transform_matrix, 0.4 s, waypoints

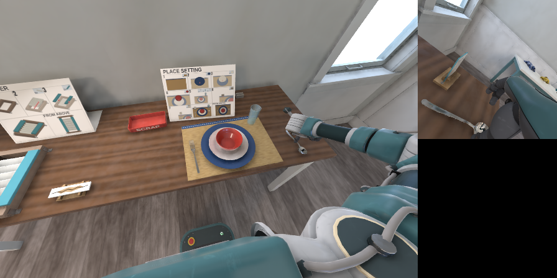R 433 -595 77, 1 -25 -97, 3 -97 25, 70, tips 15 -1 125, 22 96 126, 5 73 120, -10 40 66, -22 39 60. Base. Camera 123 -21 666, 56 -12 -82, -21 -98 0
matrix: 1.000 0.026 0.010 0.433 0.028 -0.968 -0.248 -0.595 0.003 0.248 -0.969 0.077; gripper: 0.070; thumb: 0.015 -0.001 0.125; index: 0.022 0.096 0.126; middle: 0.005 0.073 0.120; ring: -0.010 0.040 0.066; little: -0.022 0.039 0.060
base: 0.000 0.000 0.000

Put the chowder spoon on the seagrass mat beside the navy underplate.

matrix: 1.000 0.026 0.011 0.433 0.028 -0.968 -0.248 -0.595 0.004 0.248 -0.969 0.077; gripper: 0.072; thumb: 0.015 -0.013 0.123; index: 0.015 0.106 0.124; middle: 0.006 0.043 0.078
